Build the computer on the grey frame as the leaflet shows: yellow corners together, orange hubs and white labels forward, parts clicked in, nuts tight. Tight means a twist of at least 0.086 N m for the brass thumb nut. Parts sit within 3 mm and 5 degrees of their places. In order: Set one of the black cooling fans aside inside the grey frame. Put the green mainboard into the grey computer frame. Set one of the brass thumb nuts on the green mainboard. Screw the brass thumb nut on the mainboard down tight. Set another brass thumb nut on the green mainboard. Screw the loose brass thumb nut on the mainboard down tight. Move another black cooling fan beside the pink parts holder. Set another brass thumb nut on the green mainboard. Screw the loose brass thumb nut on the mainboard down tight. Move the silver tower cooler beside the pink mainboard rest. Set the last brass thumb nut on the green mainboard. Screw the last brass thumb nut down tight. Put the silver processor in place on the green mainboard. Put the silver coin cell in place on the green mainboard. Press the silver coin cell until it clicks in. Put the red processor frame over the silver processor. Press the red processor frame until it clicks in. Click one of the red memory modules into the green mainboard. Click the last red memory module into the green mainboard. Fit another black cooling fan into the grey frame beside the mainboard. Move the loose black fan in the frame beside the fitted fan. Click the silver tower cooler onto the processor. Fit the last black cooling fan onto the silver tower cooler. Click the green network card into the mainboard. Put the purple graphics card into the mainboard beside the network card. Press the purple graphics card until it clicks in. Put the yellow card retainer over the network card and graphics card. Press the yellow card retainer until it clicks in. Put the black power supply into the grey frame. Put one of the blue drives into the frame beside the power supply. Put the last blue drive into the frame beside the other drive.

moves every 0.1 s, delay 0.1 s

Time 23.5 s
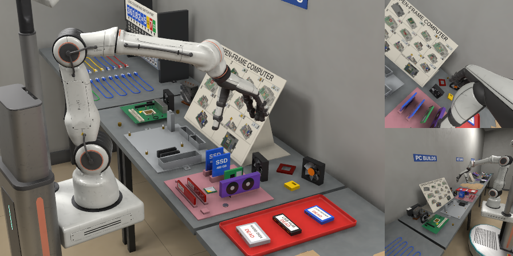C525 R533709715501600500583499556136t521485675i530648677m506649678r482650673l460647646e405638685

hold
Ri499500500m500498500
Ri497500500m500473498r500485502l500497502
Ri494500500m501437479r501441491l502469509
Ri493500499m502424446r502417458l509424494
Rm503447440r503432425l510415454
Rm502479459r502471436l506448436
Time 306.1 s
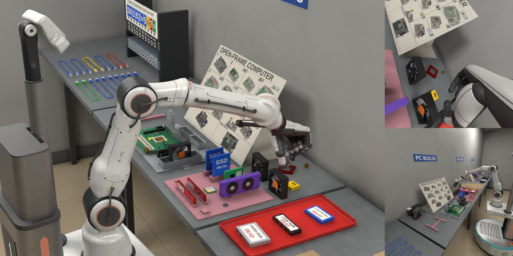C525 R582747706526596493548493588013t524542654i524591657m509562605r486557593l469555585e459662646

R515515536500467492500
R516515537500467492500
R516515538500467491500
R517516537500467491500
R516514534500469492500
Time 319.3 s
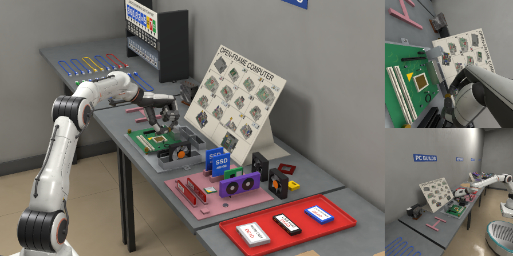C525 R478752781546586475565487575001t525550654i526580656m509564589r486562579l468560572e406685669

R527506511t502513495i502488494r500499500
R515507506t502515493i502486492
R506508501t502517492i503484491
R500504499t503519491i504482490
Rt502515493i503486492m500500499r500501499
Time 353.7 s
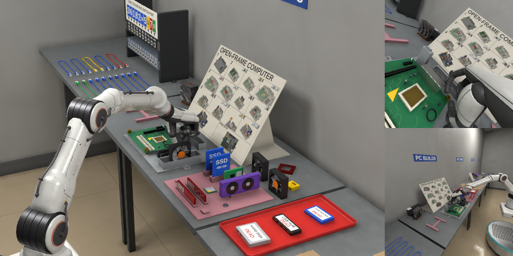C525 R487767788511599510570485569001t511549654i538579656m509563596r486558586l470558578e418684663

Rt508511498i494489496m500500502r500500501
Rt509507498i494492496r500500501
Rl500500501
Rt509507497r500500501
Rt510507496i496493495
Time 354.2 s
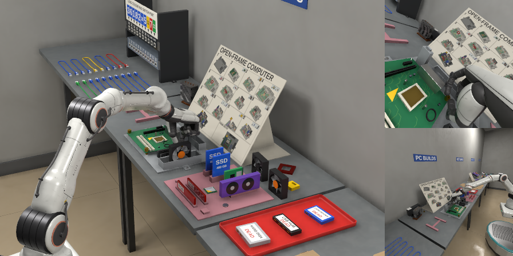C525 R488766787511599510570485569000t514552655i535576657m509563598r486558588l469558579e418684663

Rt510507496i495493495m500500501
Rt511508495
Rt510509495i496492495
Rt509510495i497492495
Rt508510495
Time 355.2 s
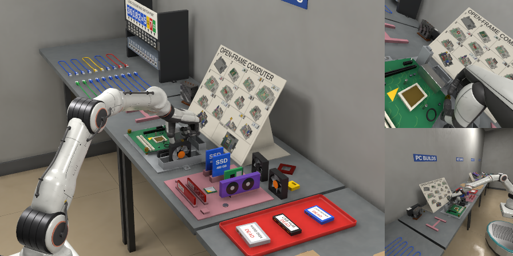C525 R487767787511599510570485569007t525545654i526583656m509563599r486558589l469558580e418684663

Rt488503500i510497500
Rt488506500i511494500
Rt493506500i506494500
Rt500507499i499493498
Rt506510498i494490496
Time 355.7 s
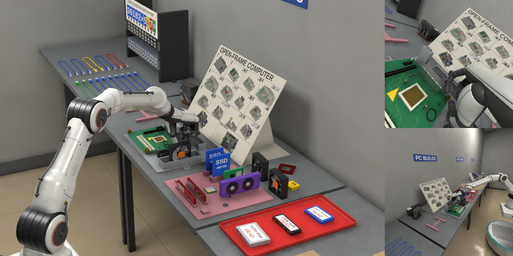C525 R487767787511599510570485569000t511550655i539578656m509563599r486558589l469558580e418684663

Rt508511497i493490495
Rt508507498i495492496
Rt509506497i496493496
Rt510507496
Rt510507496i496493495
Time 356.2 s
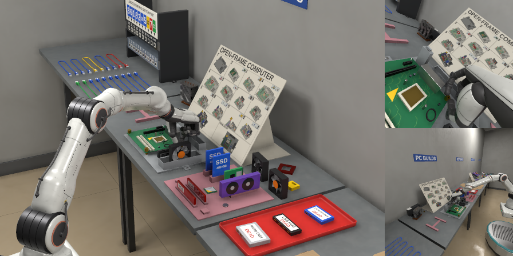C525 R488766787511599510570485569000t515552655i535576657m509563599r486558589l469558580e418684663

Rt510508495i495493494
Rt510509495i495492494
Rt509509495i496492495
Rt508510495
hold
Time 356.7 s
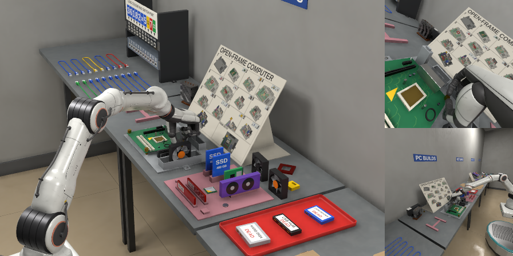C525 R488767787511599510570485569000t522549655i528578656m509563599r486558589l469558580e418684663

Rt503498499i499503500
Rt502495499i499506500
Rt500495500i500505500
Rt496498500i504502500
Rt490502500i509498500
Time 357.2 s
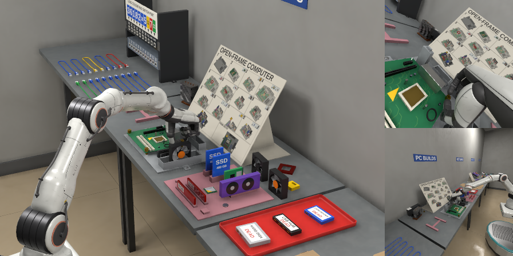C525 R487767788511599510570485569008t524544655i527584656m509563599r486558589l469558580e418684663

Rt488505500i511495500
Rt491506500i508495500
Rt497507500i502494499
Rt504509498i496491497
Rt507511497i493489496
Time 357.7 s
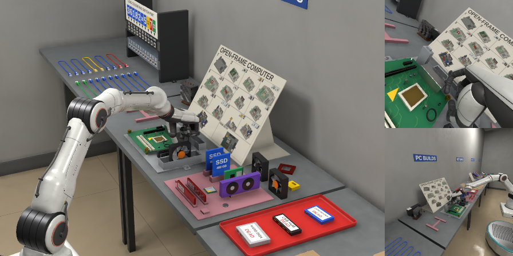C525 R487767787511599510570485569000t512552654i538576656m509563599r486558589l469558580e418684663

Rt508507498
Rt509507497i495493496
hold
Rt510507496i495493495
Rt510508496
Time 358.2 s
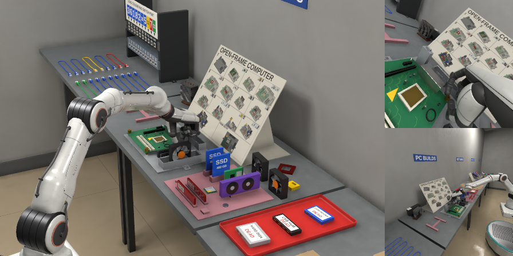C525 R488766787511599510570485569000t514552655i534576657m509563599r486558589l469558580e418684663

Rt511508495i496493495
Rt511509495i497492495
Ri497492495
Rt508511494
Rt503500499i498502500
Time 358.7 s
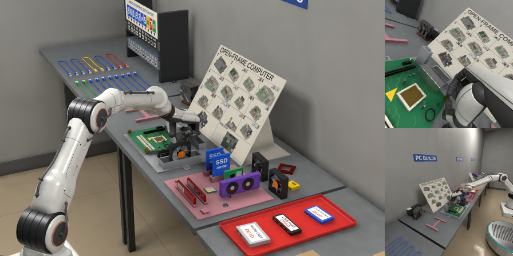C525 R488766787511599510571485569001t523548656i527578656m509563599r486558589l469558580e418684663

Rt502497499i499505500
Rt501495499i500506500
Rt498497499i503504500
Rt492500500i507500500
Rt488504500i510496500
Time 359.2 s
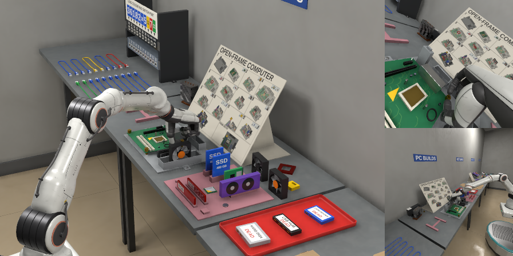C525 R487767788511599510570485569008t523544654i528584656m509563599r486558589l469558580e418684663

Rt489506500i510494500
Rt494506500i505494500
Rt501508499i498492498
Rt507510497i494490496
Rt508510497i494490496
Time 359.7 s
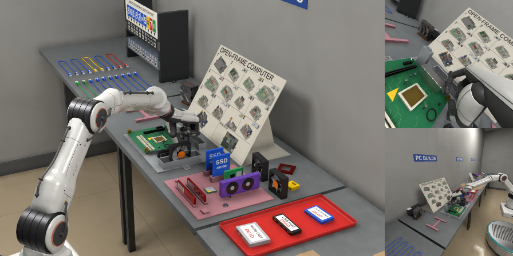C525 R487767787511599510570485569000t513553654i537575656m509563599r486558589l469558580e418684663

Rt509506498i495493496
Rt509506497
Rt510506496i495493495
Rt510507496i495493495
Rt510508495i494493494
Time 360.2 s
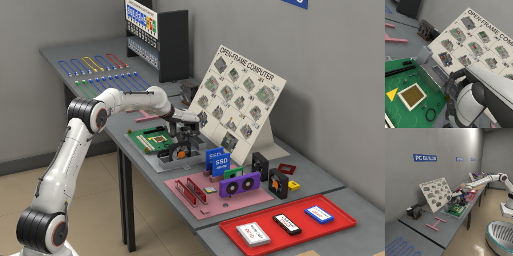C525 R488767787511599510570485569000t516551655i535576657m509563599r486558589l469558580e418684663

Rt510509495
Rt509510495i496492495
Rt508510495
Ri500492496
Rt502498499i500503500
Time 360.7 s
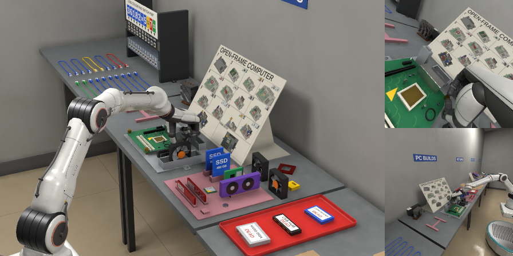C525 R488767787511599510570485569001t524548655i526578656m509563599r486558589l469558580e418683663

Rt501495499i500506500
Rt499496500i501505500
Rt495498500i505502500
Rt489502500i509498500
Rt488505500i511495500
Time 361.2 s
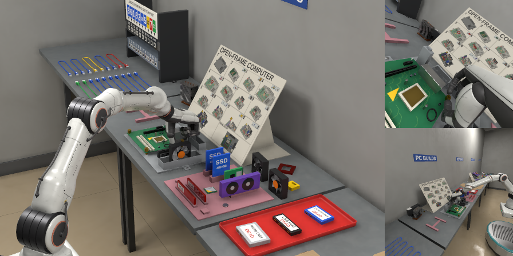C525 R487767788511599510570485569007t521544655i530583656m509563599r486558589l469558580e418684663

Rt492506500i507495500
Rt499507499i501493499
Rt505510498i495491497
Rt508511497i493489495
Rt508507498i494492496
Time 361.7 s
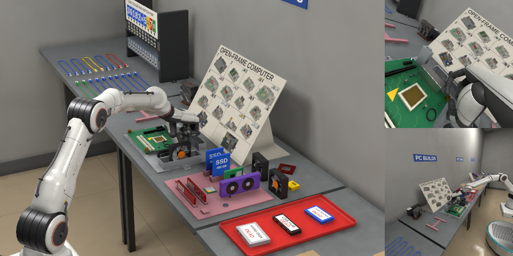C525 R487767787511599510570485569000t513553654i537575656m509563599r486558589l469558580e418684663

Rt509507497
Rt510507497i496493496
Rt510507496i496493495
Rt511508496i496493495
Rt511508495i495493495
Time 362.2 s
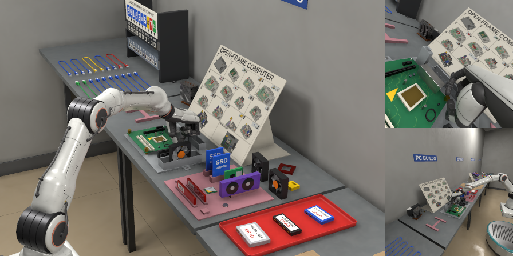C525 R488766787511599510570485569000t515551656i533577657m509563599r486558589l469558580e418684663

Rt511509495
Rt509510494
Ri500492496
Rt502499499i499502500
Rt501496499i498505500
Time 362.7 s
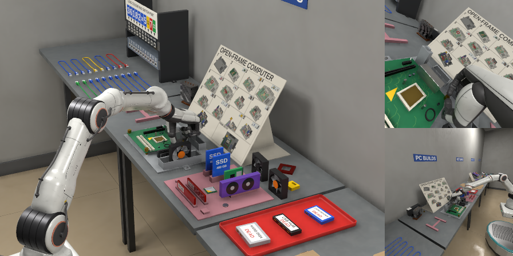C525 R488766787511599510570485569001t524549655i527578656m509563599r486558589l469558580e418683663

Rt500495500i499506500
Rt497497500i503503500
Rt491501500i508500500
Rt488504500i511496500
Rt489506500i509495500
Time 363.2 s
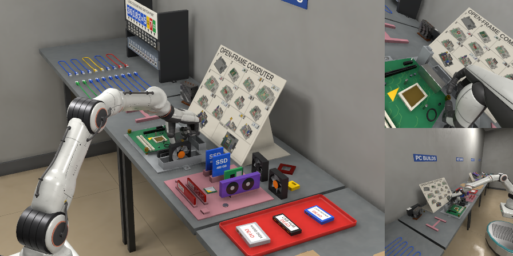C525 R487767788511599510570485569006t518545655i532583656m509563599r486558589l469558580e418684663

Rt496506500i504494499
Rt503508499i497492498
Rt508511497i494489496
Rt509507498
Ri495493496
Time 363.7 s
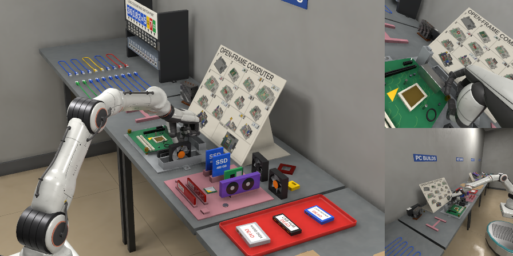C525 R488767787511599510570485569000t513553655i536575656m509563599r486558589l469558580e418684663

Rt509507497
Rt509507496i495493495
Rt509508495i495493494
Rt510508495
Rt510509495i496492495
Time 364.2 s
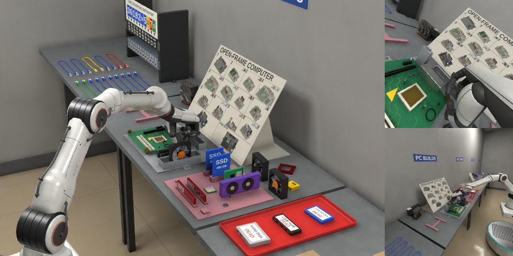C525 R488767787511599510570485569000t517550655i531577657m509563599r486558589l469558580e418684663

Rt509510495i497492495
Rt508510495
Rt503500499i498502500
Rt502497499i500504500
Rt501495499i499506500
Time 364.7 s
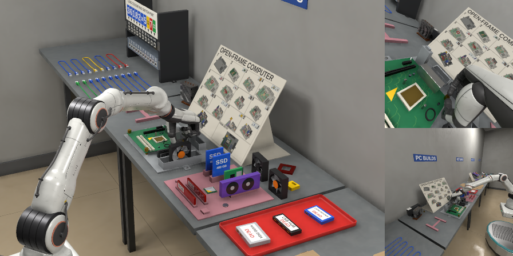C525 R488767787511599510570485569002t524548655i526579656m509563599r486558589l469558580e418683663

Rt499496500i502504501
Rt493499500i506501500
Rt489503500i510497500
Rt488506500i510495500
Rt493506500i506494500
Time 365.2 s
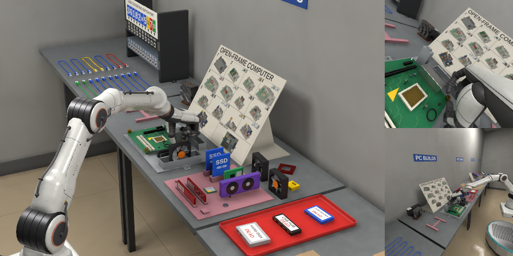C525 R487767788511599510570485569005t516546654i535582656m509563599r486558589l469558580e418684663

Rt500508499i500493498
Rt507510497i495490496
Rt508511497i493490496
Rt509507498
Ri496493496
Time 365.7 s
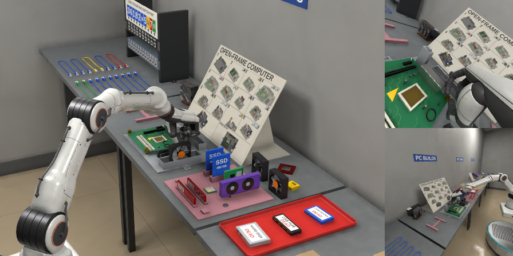C525 R488767787511599510570485569000t513553655i535575656m509563599r486558589l469558580e418684663

Rt510507496i497493495
Rt510507496i496493495
Rt511507495i495493495
Rt511508495
Rt510510495i497492495
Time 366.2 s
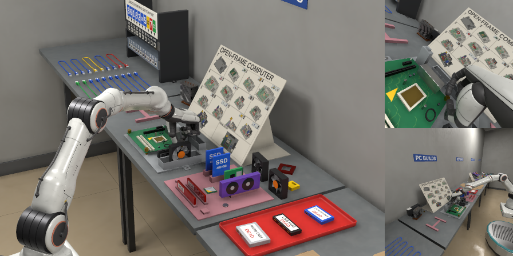C525 R488766787511599510570485569000t519549656i531578657m509563599r486558589l469558580e418684663

Rt508510495i498492495
hold
Rt502498499i498503500
Rt502495499i499506500
Rt500495499
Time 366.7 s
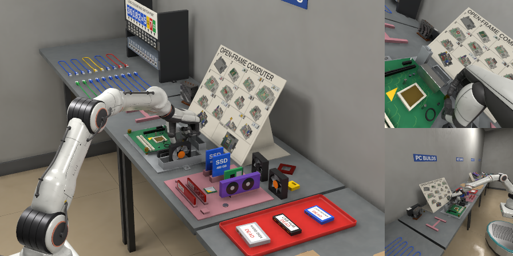C525 R488767787511599510570485569002t524548655i526579656m509563599r486558589l469558580e418683663

Rt495498500i504503500
Rt490502500i509499500
Rt488505500i511495500
Rt491506500i508494500
Rt497506500i502493499
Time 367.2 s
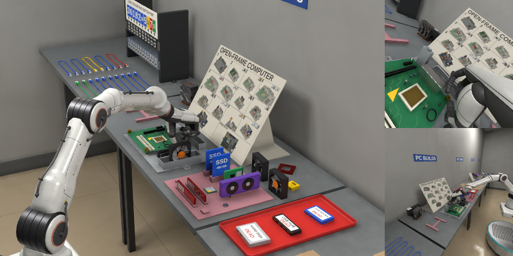C525 R487767788511599510570485569002t513548654i537580656m509563599r486558589l469558580e418684663

Rt504509498i496491497
Rt508511498i493490496
Rt509507499
Rt509507498
Rt509507497i496493495
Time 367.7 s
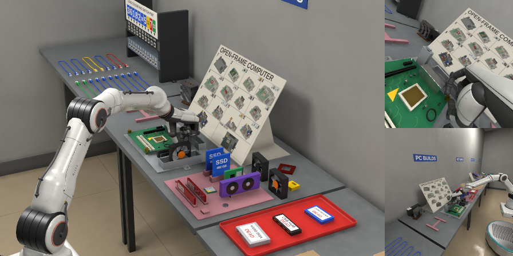C525 R487766787511599510570485569000t514553655i535576657m509563599r486558589l469558580e418683663

Rt509507496
Rt510508495i496492494
Rt510508495i496492494
Rt510509495i496492495
Rt509510495i497492495
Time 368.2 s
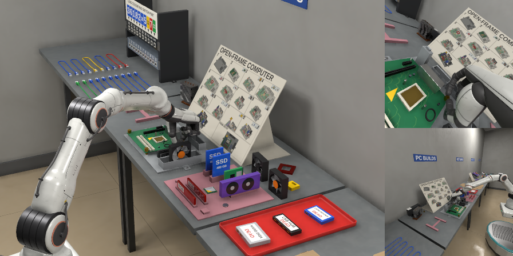C525 R488766787511599510570485569000t520549655i530577656m509563599r486558589l469558580e418683663

hold
Rt503500499i499502500
Rt501497499i499505500
Rt500495499i499506500
Rt498497499i502504500
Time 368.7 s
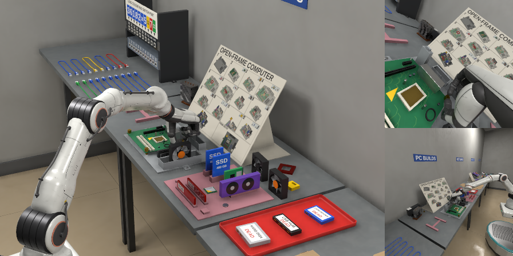C525 R488767787511599510570485569004t524546655i526581656m509563599r486558589l469558580e418683663

Rt493500500i507500500
Rt489504500i511497500
Rt489506500i510495500
Rt494506500i505494500
Rt501508499i498492498
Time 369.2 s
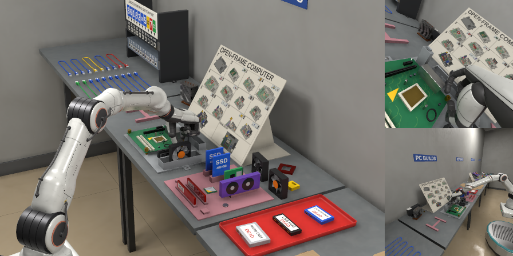C525 R487767788511599510570485569001t512549654i538580656m509563599r486558589l469558580e418684663

Rt507510498i494490496
Rt508510497i494490496
Rt508506498i495493497
Rt509506497i495493496
Rt510507496i495493495
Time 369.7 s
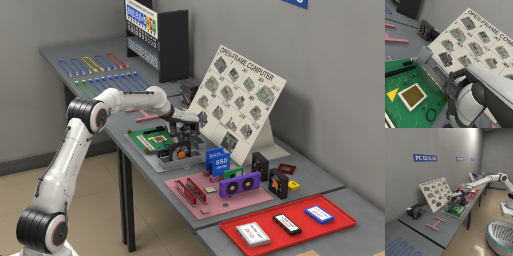C525 R488766787511599510570485569000t514552655i535575657m509563599r486558589l469558580e418683663

Rt510508496i495493495
Rt510508495
Rt509509495i496492494
Rt509510494i497492494
Rt508510495i498492495
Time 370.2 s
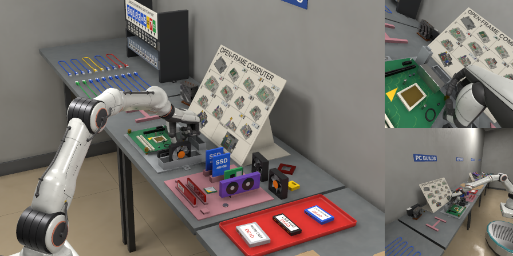C525 R488766787511599510570485569000t521549655i529578657m509563599r486558589l469558580e418684663

hold
Rt501498499i499504500
Rt501495499i500506500
Rt499495500i501506501
Rt495498500i505502500
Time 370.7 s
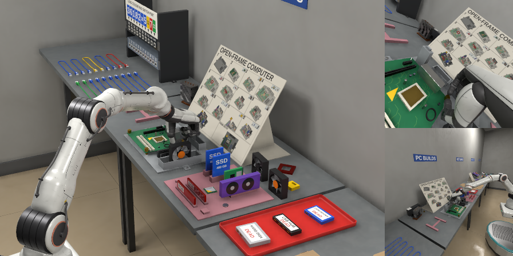C525 R487767787511599510570485569006t525545654i526582656m509563599r486558589l469558580e418683663

Rt489502500i509498500
Rt488506500i511495500
Rt492506500i507495500
Rt499507499i501493499
Rt505509498i495491497
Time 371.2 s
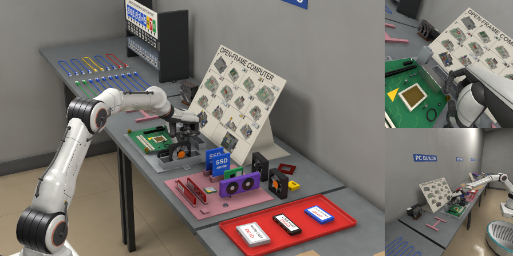C525 R487767787511599510570485569000t511550655i539578656m509563599r486558589l469558580e418684663

Rt508511497i493489495
Rt509507498i495492496
Ri496493496
Rt510507497i496493496
Rt510507496i495493495
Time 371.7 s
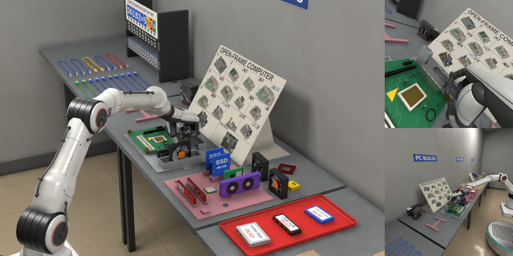C525 R488766787511599510570485569000t514552655i535575656m509563599r486558589l469558580e418684663

Rt511508496i495493495
Rt510509495i495493495
Rt510510495
Rt509510494i497492495
hold
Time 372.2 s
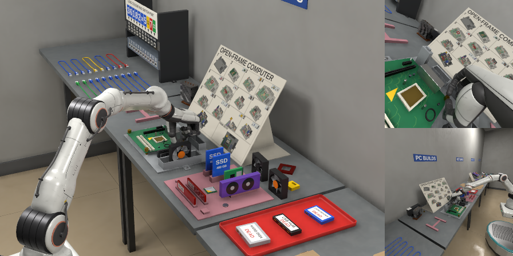C525 R488766787511599510570485569000t522549656i528578657m509563599r486558589l469558580e418683663

Rt501499499i498502500
Rt500496499i499505500
Rt500495499i500506500
Rt497497500i503504500
Rt491500500i508500500
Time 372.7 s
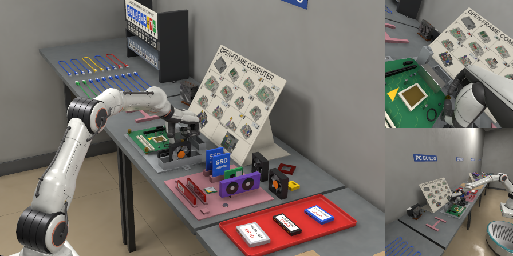C525 R487767788511599510570485569007t524544654i526583656m509563599r486558589l469558580e418684663

Rt488504500i511496500
Rt489506500i509495500
Rt496507500i504494500
Rt503509499i497492498
Rt508511497i494489496
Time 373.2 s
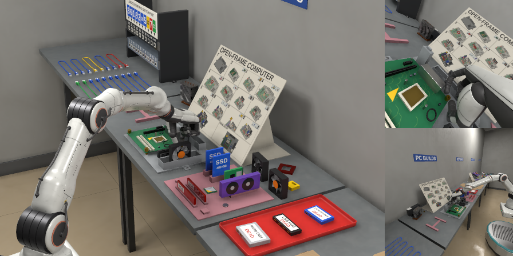C525 R487767787511599510570485569000t511551654i538577656m509563599r486558589l469558580e418684663

Rt509507498
Ri495493496
hold
Rt508507497
Rt508507496
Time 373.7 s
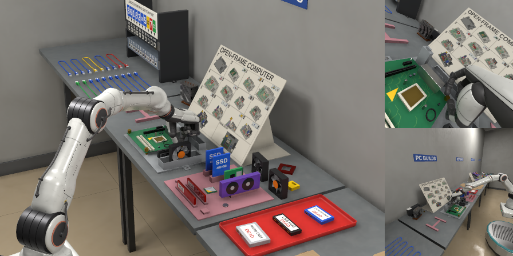C525 R488766787511599510570485569000t515552655i534576657m509563599r486558589l469558580e418683663

Rt509508496i496492495
hold
Rt509508495i496493494
hold
Rt502499499i499501499
